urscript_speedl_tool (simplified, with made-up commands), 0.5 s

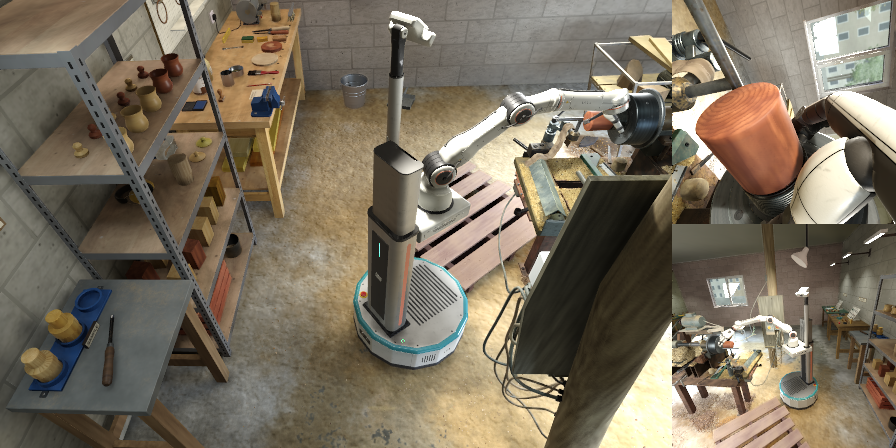R 1192 1068 1606, 65 75 11, 5 -18 98, 118, tips 21 -3 176, 34 136 178, 9 136 178, -14 57 94, -30 55 84. Base. Camera 1387, -4 72 69, 100 5 0

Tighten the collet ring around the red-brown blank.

speedl(in_tool([0.004, 0.005, -0.005, 0.00, -0.01, -0.01]), a=5)
rq_move(59)
set_thumb([0.000, 0.017, 0.000])
set_index([0.000, -0.010, 0.000])
set_middle([0.000, -0.012, 0.000])
set_ring([0.000, 0.000, 0.000])
set_little([0.000, 0.000, 0.000])
set_base([0.000, 0.000, 0.000])
